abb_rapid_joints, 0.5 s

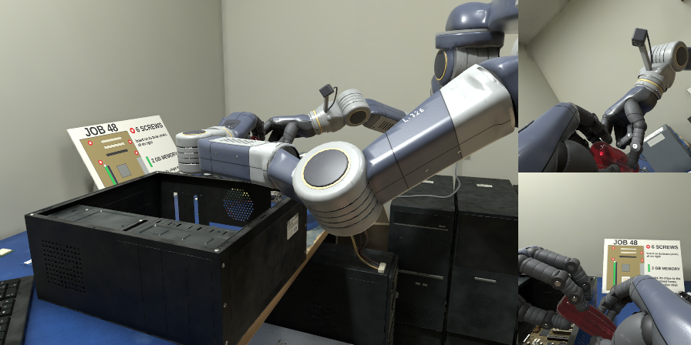R joints 82 48 -95 124 13 -50 81, 515 -195 228, 53 46 -71, 84 -44 33, 23, tips 15 29 124, 23 68 125, 6 66 124, -10 41 57, -21 41 52. L joints 4 61 -58 45 140 -70 -92, 522 -153 253, -17 -80 -58, 13 56 -82, 27, tips 15 -27 124, 21 -68 125, 3 -71 125, -13 -61 120, -28 -67 109. Torso joints 663. Base. Camera 341 743 411, 19 -95 -24, -98 -19 -2
T_ROB_R: MoveAbsJ [81.7,47.9,-95.3,123.6,12.6,-50.2,81.0], vmax, fine, tool0;
T_ROB_R: g_MoveTo 22.5;
T_ROB_R: Set_thumb [15.0,29.5,123.6];
T_ROB_R: Set_index [23.2,68.2,125.3];
T_ROB_R: Set_middle [6.3,65.9,124.4];
T_ROB_R: Set_ring [-9.9,41.1,56.9];
T_ROB_R: Set_little [-21.5,40.6,51.7];
T_ROB_L: MoveAbsJ [4.3,61.5,-57.8,44.8,140.1,-69.8,-91.8], vmax, fine, tool0;
T_ROB_L: g_MoveTo 27.0;
T_ROB_L: Set_thumb [15.3,-27.1,123.9];
T_ROB_L: Set_index [21.4,-67.8,125.1];
T_ROB_L: Set_middle [3.3,-70.5,125.5];
T_ROB_L: Set_ring [-12.6,-61.0,120.5];
T_ROB_L: Set_little [-27.9,-66.8,108.9];
Set_torso [663.2];
Set_base [0.0,0.0,0.0];

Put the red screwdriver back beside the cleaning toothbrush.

T_ROB_R: MoveAbsJ [81.6,47.9,-95.2,123.7,12.7,-50.2,81.0], vmax, fine, tool0;
T_ROB_R: g_MoveTo 7.4;
T_ROB_R: Set_thumb [19.0,62.0,109.1];
T_ROB_R: Set_index [21.0,47.7,118.3];
T_ROB_R: Set_middle [5.6,50.3,117.4];
T_ROB_R: Set_ring [-10.1,42.8,55.8];
T_ROB_R: Set_little [-21.3,41.2,51.2];
T_ROB_L: g_MoveTo 47.1;
T_ROB_L: Set_thumb [15.3,-15.7,124.0];
T_ROB_L: Set_index [21.4,-78.4,125.1];
T_ROB_L: Set_middle [4.3,-77.4,125.5];
T_ROB_L: Set_ring [-12.6,-77.3,121.6];
T_ROB_L: Set_little [-27.9,-79.5,108.9];
